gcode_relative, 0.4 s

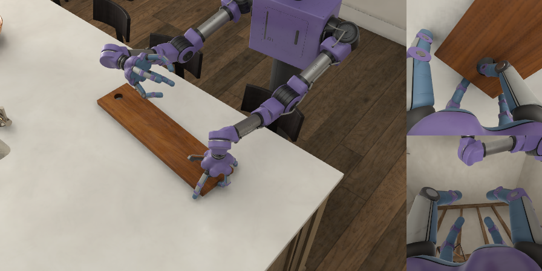R 720 -199 426, 0 100 0, -71 0 71, 84, tips 0 -52 179, 51 0 179, 0 51 179, -51 0 179. L 744 61 19, -1 -6 -100, -21 -98 6, 26, tips 0 21 178, 121 0 175, 0 -24 178, -119 0 176. Camera 1758 689 1664, -54 -37 -75, -56 83 0

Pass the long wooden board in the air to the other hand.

T1 G91 G1 X0.0 Y0.0 Z0.0 A0.0 B0.0 C0.0 S84.3
T2 G91 G1 X3.0 Y3.9 Z12.6 A0.9 B-0.4 C-0.3 S10.9
T2 M100 (index) -1.1 0.0 0.6
T2 M100 (ring) 3.5 0.0 0.9
